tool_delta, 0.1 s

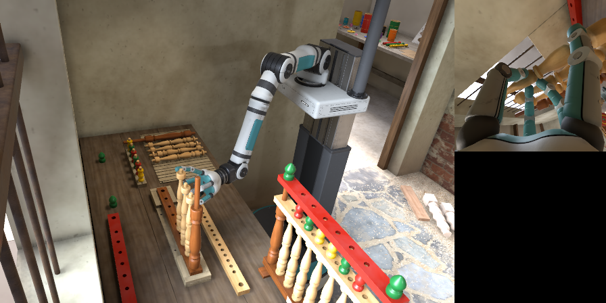R -89 792 991, -73 2 -68, 68 -2 -73, 21, tips 0 -19 145, 90 -29 145, 12 14 146, -13 14 146, -89 -29 145. Base. Camera 1004, 4 52 85, 100 -7 0

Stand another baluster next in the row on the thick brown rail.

R501500500500500500485t500532475i500500500m492476484r508476484l500500500 B500500500
